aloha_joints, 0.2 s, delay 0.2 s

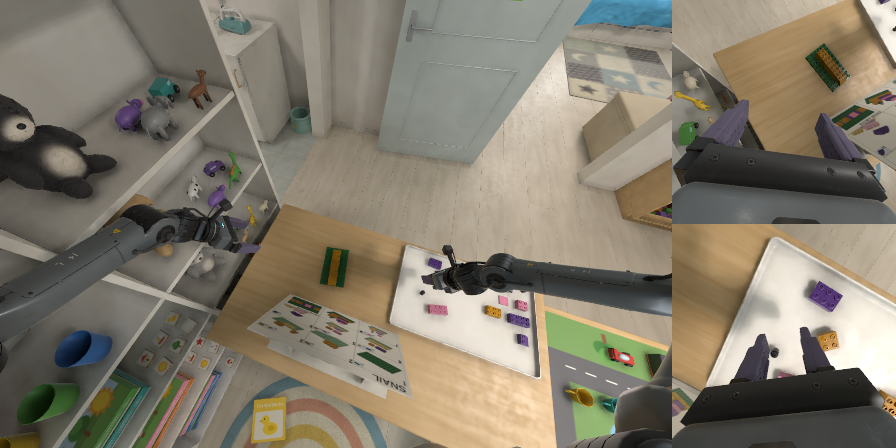R joints 70 77 -122 110 -22 -26 -75, 364 -413 88, 32 2 -95, 6 -100 0, 44. L joints 90 37 -117 75 -33 25 -115, 613 173 235, 14 -54 -83, -96 -29 4, 94. Torso joints 632. Base. Camera 224 -17 888, 48 -13 -87, -26 -97 0
[1.564, 0.654, -2.047, 1.314, -0.583, 0.439, -2.000, 1.00, 1.227, 1.337, -2.126, 1.917, -0.392, -0.448, -1.318, 0.47, 0.632, 0.000, 0.000, 0.000]

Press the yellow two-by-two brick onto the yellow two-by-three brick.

[1.564, 0.653, -2.047, 1.313, -0.583, 0.440, -2.000, 1.00, 1.183, 1.438, -2.138, 1.785, -0.299, -0.243, -1.553, 0.47, 0.632, 0.000, 0.000, 0.000]
